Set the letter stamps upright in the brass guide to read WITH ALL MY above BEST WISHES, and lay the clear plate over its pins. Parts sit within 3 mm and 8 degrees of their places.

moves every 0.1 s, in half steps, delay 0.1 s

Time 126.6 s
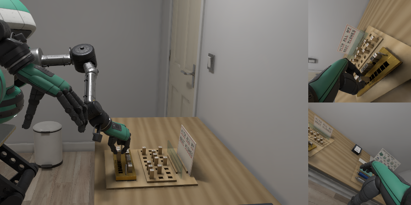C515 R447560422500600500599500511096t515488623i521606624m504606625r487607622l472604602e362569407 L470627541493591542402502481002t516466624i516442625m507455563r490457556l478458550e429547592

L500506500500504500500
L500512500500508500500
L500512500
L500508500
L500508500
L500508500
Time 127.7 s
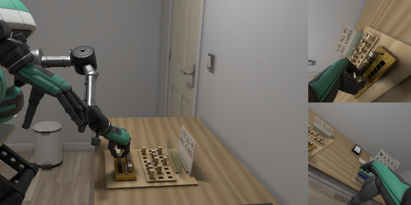C515 R447560422500600500599500511096t515488623i521606624m504606625r487607622l472604602e362569407 L470631541495591542401502484002t516466624i516442625m507455563r490457556l478458550e429549592

L500506500t501495499i500505499
L501510502t500499500i500501500
L498508501t500501500i500499500
L500504500t500502500i500499500
L500500500t500502500i500498500
L500496500t500502500i500498500
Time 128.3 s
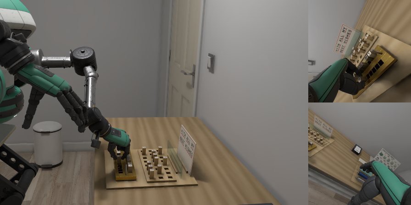C515 R447560422500600500599500511096t515488623i521606624m504606625r487607622l472604602e362569407 L470633541495591542401502484006t516468624i516440626m507455563r490457556l478458550e429550592

L500486500
L503476501497500499500i499498500m500502503r500502504l500502504
L514464504493500498500m500501504r500501504l500501503
L529456505485500499500m500501508r500502507l501502505e496474525
L553468505478500497500i500499500r500500504
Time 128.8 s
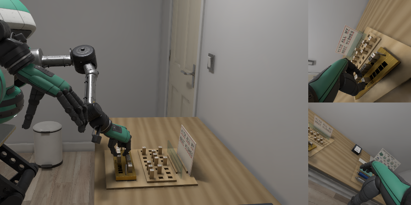C515 R447560422500600500599500511096t515488623i521606624m504606625r487607622l472604602e362569407 L473627541496592538401502484008t515469624i515437626m507456566r490458559l478460554e428546596

L572488506475500496500m500500503r500500503l500500502
L581498507475500496500m500500502r500500502l500500502
L584498509473500497500m500500502r500500502
L583498507473500497500r500500502e499518515
L579502508475500496500m499500502r500500502l500500502e500518506
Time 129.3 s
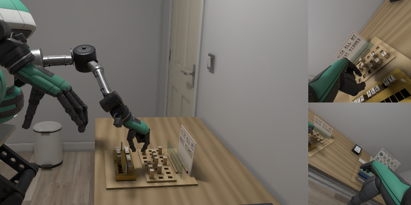C515 R447560423500600500599500511096t515488623i521606624m504606625r487607622l472604602e362569407 L493624542498599516401500484008t515469624i516436626m507457573r490459564l478461558e428550602

L563516505475500496500r500501501e500526506
L546532505479500495500m500500501r500501501
L525538504488500496500l501500501
L507534502495500498500
L499524498
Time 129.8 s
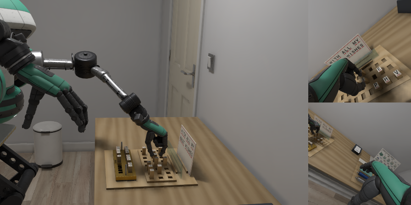C515 R447560423500600500599500511096t515488623i521606624m504606625r487607622l472604602e362569407 L506630543500600500401500483008t515470624i516436626m506457574r490460566l479461560e428557602

L499512498
hold
L498502501
hold
hold
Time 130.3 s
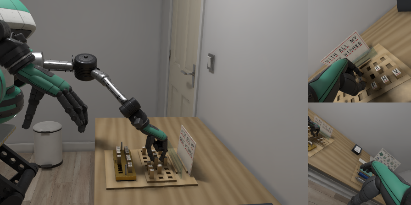C515 R447560423500600500599500511096t515488623i521606624m504606625r487607622l472604602e362569407 L506633542501600499401500483008t515470624i516436626m506457574r490460566l479461560e428558602

Lt500498500i500504500
Li500504499
Lt500494499i501508498m500500499r500500498l500500499
Lt499497500i500502500m500499500r500500499l500501500
Lt500498499i500503499
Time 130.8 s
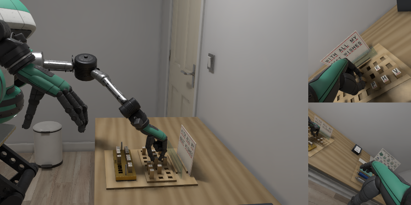C515 R447560423500600500599500511096t515488623i521606624m504606625r487607622l472604602e362569407 L506633542501600499401500483003t515467624i516441625m507457574r490460565l479461559e428558602

Lt501494498i501507498m500500498r500499499l500500498
L500498500t501490497i502511496m500500497r500500497l501500497
L500488500m500500497
L497472499m500500497r500500497l501499497
L484452497m500500497r500500497l501499497
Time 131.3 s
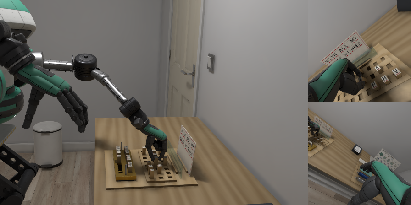C515 R447560423500600500599500511096t515488623i521606624m504606625r487607622l472604602e362569407 L506631542501600499401500483002t515466624i516442625m507456571r490460563l479461557e428556603

L465436496m500500497e494456525
L439440490t501490497m500500497r500500497l500500498e492454531
L417456487500498500500e490462531
L406476486m500500497r500499497l500500498e490474527
L405492485502498499500e491478518
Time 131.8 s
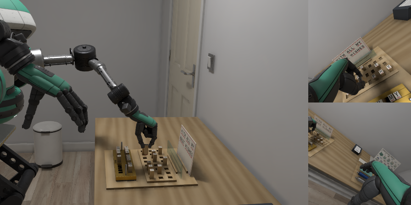C515 R447560423500600500599500511096t515488623i521606624m504606625r487607622l472604602e362569407 L491618540502600499402501483002t515466624i516442625m507456567r490460559l479460553e425546611

L412500484m500500497l500499499
L423504487m500499498r499499499l500499499
L449520493501498502500
L473536497
L489542498r500498499l500499499
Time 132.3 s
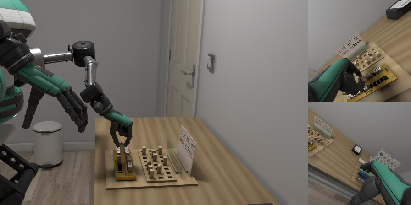C515 R447560422500600500599500511096t515488623i521606624m504606625r487607622l472604602e362569407 L472620537502600500402502481003t515466624i516442625m507455563r490458557l479459551e425547612

L496538499
L500524500e502506495
L500512500
L500504500
hold
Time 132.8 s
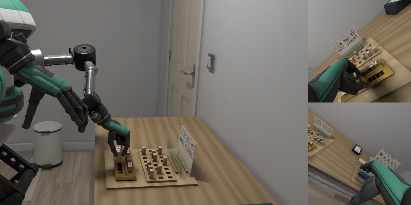C515 R447560422500600500599500511096t515488623i521606624m504606625r487607622l472604602e362569407 L471627537502600500402502481003t515466624i516442625m507455563r490457556l478458550e426549611

hold
hold
L501502502502500499500
L501506502504500501500
L500508500
L500506500
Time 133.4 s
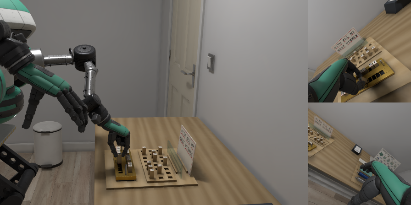C515 R447560423500600500599500511096t515488623i521606624m504606625r487607622l472604602e362569407 L471628537502600502402502481003t515466624i516442625m507455563r490457556l478458550e426549610

L500508500t502490497
L500508500
L500506500
L500504500
hold
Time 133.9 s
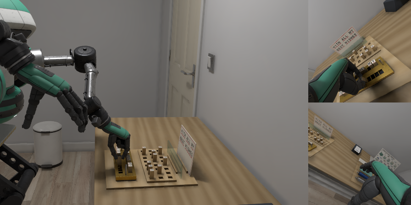C515 R447560423500600500599500511096t515488623i521606624m504606625r487607622l472604602e362569407 L471630537502600502402502481003t516466624i516442625m507455563r490457556l478458550e426551609

hold
hold
L498504501t501495499i500505499
L498510501t499500500i500501500
L500508500t500501500i500499500
L501504502t500502500i500499500
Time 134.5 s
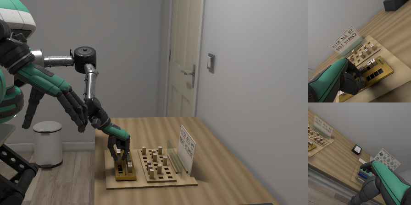C515 R447560423500600500599500511096t515488623i521606624m504606625r487607622l472604602e362569407 L471632537501600502402502481004t515467624i516441625m507455563r490457556l478458550e426551609

Lt500502500i500498500
L500498500
L500490500i500498500m500500501
L500484500t500501500i499497500m500499503r500501502l500501501
L503476503m500501506r500502506l500502505
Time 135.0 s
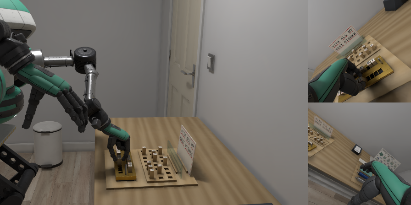C515 R447560422500600500599500511096t515488623i521606624m504606625r487607622l472604602e362569407 L471631537502600502402502481008t515469624i516438625m507455564r490457556l478458551e426551610

L510472509t500501500m500503506r500502504l500501504
L530480525t500501500i500499500m499501506r500502506l501501506e493486517
L553494543m499500505r500501505e492492524
L571500558498502501500m500500502l501501504e490502531
L580500565m500500502r500500502l500500502e488502532
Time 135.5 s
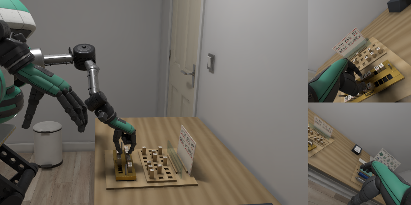C515 R447560422500600500599500511096t515488623i521606624m504606625r487607622l472604602e362569407 L480627544501600502402502482009t515470624i515435625m506456573r490460564l479461558e424549615

L584498570498502501500r500500501e490502525
L582498569r500500501
L581500567497500499500m500500501
L578502566497500499500
L563512552497502499500
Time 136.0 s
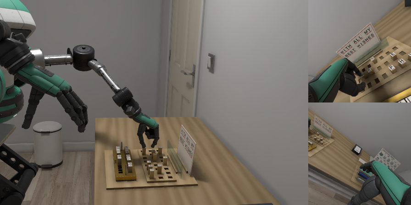C515 R447560422500600500599500511096t515488623i521606624m504606625r487607622l472604602e362569407 L502626562500600500402500483009t515471624i515435625m506457574r490460566l478461559e423552619

L544522535
L523524517e507514489
L506522506e506508492
L500514500e501504497
L500508500
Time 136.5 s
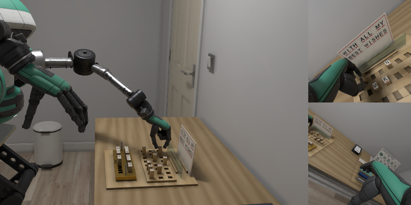C515 R447560422500600500599500511096t515488623i521606624m504606625r487607622l472604602e362569407 L511632569501600499401500484009t515471624i515435625m506457574r490460566l478461559e423555618

L500504500
hold
hold
L497500499t500498500i500502500
L496500499t500496500i500505500
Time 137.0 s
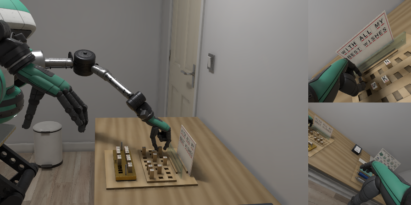C515 R447560423500600500599500511096t515488623i521606624m504606625r487607622l472604602e362569407 L511633569501600499401501484009t515470624i516436625m506457574r490460566l478461559e423555618

hold
Lt499496500i500504500
Lt500497499i501504499
L500496500t500493498i501508497m500500497r500500498l501500498
L500486500t502490497i502511496r500500497
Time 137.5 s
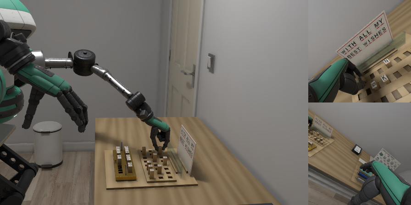C515 R447560423500600500599500511096t515488623i521606624m504606625r487607622l472604602e362569407 L510633569501600499401501483002t515466624i516441625m506457574r490460566l479461559e423555618

L497474499t501490497m500500497r500500497l501500497
L488452489t501489497m500500497r500500497
L474436475m500500497r500500497l500500498
L454440455t501490497m500500497r500500497l500500498e495460504
L437456442e499464496
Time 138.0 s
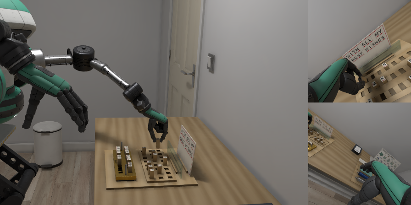C515 R447560423500600500599500511096t515488623i521606624m504606625r487607622l472604602e362569407 L505620564501600499401501483002t515466624i516442625m506456569r490460561l479461555e422548620

L428476434500498500500m500500497r500500497l500499498e501476491
L427492430e507488483
L427498430503498501500m500500497r500499498l500499498e510488473
L427502430
L427500430t502490497m500499498r500499499l500499498
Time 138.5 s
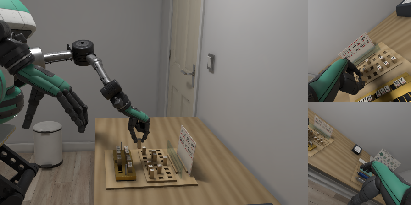C515 R447560423500600500599500511096t515488623i521606624m504606625r487607622l472604602e362569407 L485617545502600500402502482002t515466624i516442625m507456565r490459558l479459552e423544615

L430502434500500500500
L445500447m500499498r499499499l500499499
L461502463e507494472
L479518482
L494536496i501509497r500499499
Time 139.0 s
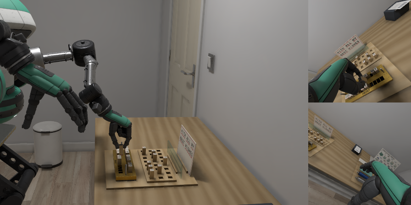C515 R447560422500600500599500511096t515488623i521606624m504606625r487607622l472604602e362569407 L472619533502600500402502482002t516466624i516442625m507455562r490458557l478458551e426544608

L500542500
L500536500
L500524500
L500512500
L498504501500498500500
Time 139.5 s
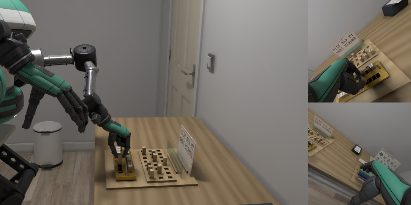C515 R447560422500600500599500511096t515488623i521606624m504606625r487607622l472604602e362569407 L472627532502600500402502482002t516466624i516441625m507455562r490458556l478458551e427549607

L498502501
L500500500500500500500
hold
hold
L501502502501500502500
L501506502502500506500
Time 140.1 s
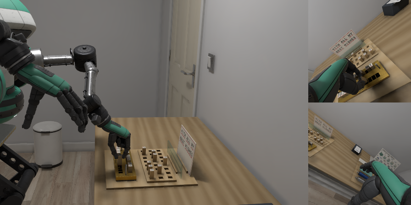C515 R447560422500600500599500511096t515488623i521606624m504606625r487607622l472604602e362569407 L472628533501600500402501481002t516466624i516441625m507455562r490458556l478458551e427549607

L500508500
L500508500
L498508501
L498508501
L500506500
